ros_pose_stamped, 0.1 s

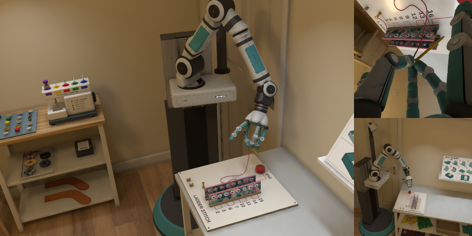R 489 197 178, 46 -42 -78, 81 55 19, 4, tips 0 -10 146, 95 -31 143, 6 8 146, -7 8 146, -90 -29 145. Base. Camera 1838 -166 1095, -88 4 -48, 9 99 -9
pose: {position: {x: 0.4888, y: 0.1970, z: 0.1776}, orientation: {x: 0.470, y: 0.819, z: -0.070, w: 0.322}}
gripper: {position: 0.0039}
thumb: {thumb_x: 0.0000, thumb_y: -0.0097, thumb_z: 0.1456}
index: {index_x: 0.0952, index_y: -0.0307, index_z: 0.1431}
middle: {middle_x: 0.0064, middle_y: 0.0076, middle_z: 0.1463}
ring: {ring_x: -0.0067, ring_y: 0.0078, ring_z: 0.1461}
little: {little_x: -0.0898, little_y: -0.0290, little_z: 0.1446}
base: {forward: 0.0000, left: 0.0000, turn_left: 0.000}

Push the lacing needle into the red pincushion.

pose: {position: {x: 0.4939, y: 0.2236, z: 0.1393}, orientation: {x: 0.327, y: 0.874, z: -0.088, w: 0.349}}
gripper: {position: 0.0000}
thumb: {thumb_x: 0.0000, thumb_y: -0.0046, thumb_z: 0.1426}
index: {index_x: 0.0991, index_y: -0.0318, index_z: 0.1403}
middle: {middle_x: 0.0023, middle_y: 0.0034, middle_z: 0.1431}
ring: {ring_x: -0.0026, ring_y: 0.0036, ring_z: 0.1429}
little: {little_x: -0.0902, little_y: -0.0292, little_z: 0.1444}
